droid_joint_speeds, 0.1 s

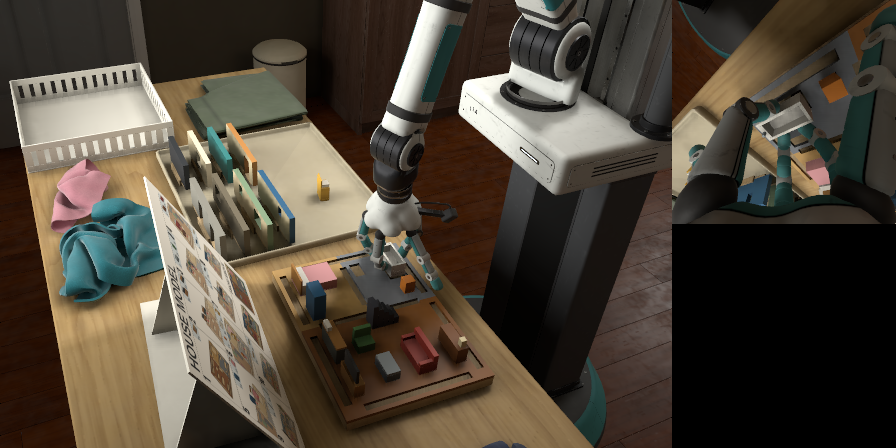R joints -17 30 130 -7 26 24, 406 93 56, -9 -8 -99, 100 -1 -9, 33, tips 0 -22 149, 112 -36 130, 15 21 147, -15 21 147, -111 -36 131. Torso joints 683. Base. Camera 920 954 867, -34 -73 -60, -92 40 3

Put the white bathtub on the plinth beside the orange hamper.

[0.00, 0.04, -0.01, -0.01, -0.04, 0.01, 0.88, 0.000, 0.000, 0.000, 0.000, 0.000, 0.000, 0.000, 0.000, 0.000, 0.000, 0.000, 0.000, 0.000, 0.000, 0.000, 0.000, 0.000, 0.000, 0.00]
